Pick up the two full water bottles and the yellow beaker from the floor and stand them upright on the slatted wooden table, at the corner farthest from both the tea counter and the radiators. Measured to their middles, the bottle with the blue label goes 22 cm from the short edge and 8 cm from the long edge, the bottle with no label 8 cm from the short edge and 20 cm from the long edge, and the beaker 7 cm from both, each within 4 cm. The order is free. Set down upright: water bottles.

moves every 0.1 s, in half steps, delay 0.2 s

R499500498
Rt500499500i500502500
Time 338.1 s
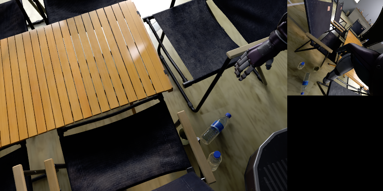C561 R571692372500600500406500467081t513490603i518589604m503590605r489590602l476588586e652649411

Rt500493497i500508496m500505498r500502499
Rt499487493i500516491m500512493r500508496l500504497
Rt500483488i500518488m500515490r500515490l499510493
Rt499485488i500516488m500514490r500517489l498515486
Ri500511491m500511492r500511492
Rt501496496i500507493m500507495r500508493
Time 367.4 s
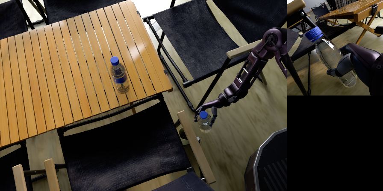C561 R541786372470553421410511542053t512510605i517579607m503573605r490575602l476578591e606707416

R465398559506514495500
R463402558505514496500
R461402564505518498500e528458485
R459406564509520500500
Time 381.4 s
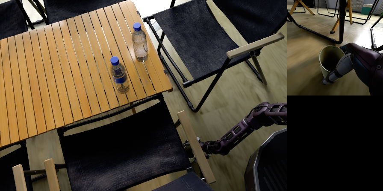C561 R528864358453582468444500583081t513487602i518586605m503582605r490581602l477578591e609787377

Rm500495500r500495500l499495500
Rm500495500r500495500
Rm500495500r500495500
Rm500495500r500495500l500497499
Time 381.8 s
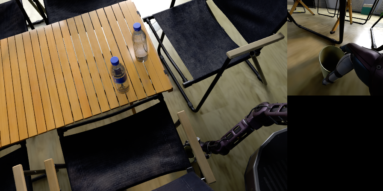C561 R528864358453582468444500583081t513487602i518586605m503577605r490575602l477571593e609787377

Rm500495500r500495500l500495500
Rm500495500r500495500l500494500
R500500500t500506502i500496501m500499500r500504500l500507500
Rt500514504i500493502m500499500
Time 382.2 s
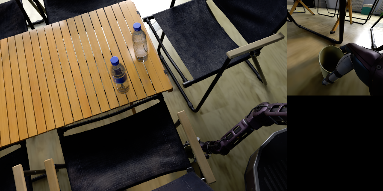C561 R528864358452582468444500583080t513486602i518586605m503572605r490568602l477566592e609787377

Rt500521504i500489502m500497499l500509500
Rm500494499
Rt499517503i500490500m500488498r500497500l500497500
Rm500486498
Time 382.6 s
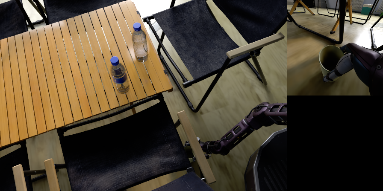C561 R528864358452582468444500583070t513494604i518580606m503574605r490573602l477575592e609787377

hold
Ri500496500m500487498
hold
R501488502499498498500
R502466504
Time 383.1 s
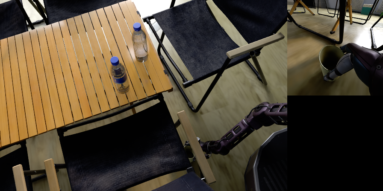C561 R528864358452582468444500583068t513495605i518576606m503574605r490571602l477572592e609787377

R500436511501494493500r500497500
R503410516502488486500e491440583
R507392525504482479500e479414599
R510386533506480475500e469394602
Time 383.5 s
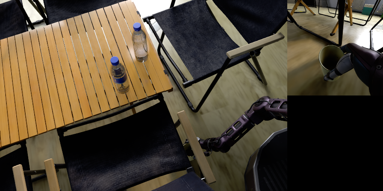C561 R528855359456584467442501581067t513495605i518576606m503574605r490570602l477572592e609784383

R511384539507480473500e465380592
R513384543507482473500e465372579
R513384544506486475500e470368564
R512386547506492480500t499513502i500495501m501486498e475364553
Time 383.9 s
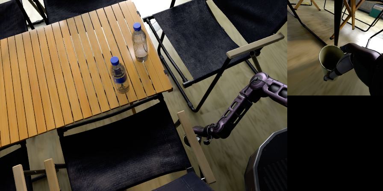C561 R531834366475591467433509574067t513495605i517576606m503574605r489570602l477572592e604765401

R509386549508498483500e478364538
R506384548510502487500
R504384549509506490500
R501384550508510494500
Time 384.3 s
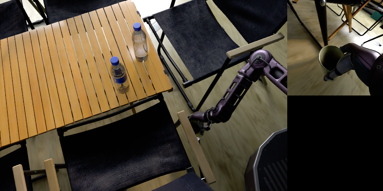C561 R534812375488595471431514572068t513495605i518576606m503574606r490570602l477572592e599739412

R498386549509512496500
R495384548510512498500
R491382548508512499500
R484384549508510499500
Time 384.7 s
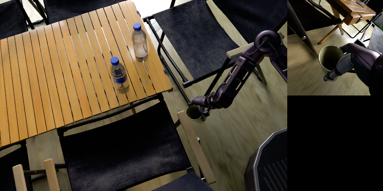C561 R534790385490597477437512577068t513495605i518576606m503574606r490570602l477572592e596709413

R477386547505508498500t498512502r500499500
R470388546506506499500
R459392545
R448400545502502504500
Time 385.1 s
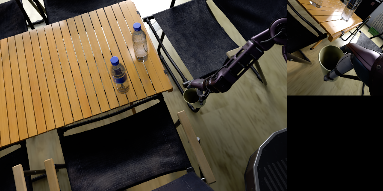C561 R531768395490598482442509581068t512495605i518576606m503574606r489570602l477572592e600687407

R435410545498502510500
R421424544495504518500
R410444543491506524500
R399462543489508529500
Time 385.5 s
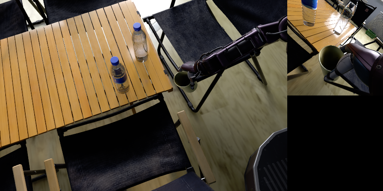C561 R519749403486597482443507582068t512495605i518576606m503574606r489570602l477572592e602679403

R397484539487510534500t500513502m500487498e451550504
R398504537487512539500e445552499
R413524530487512534500e447552495
R435542522490508526500e456546494
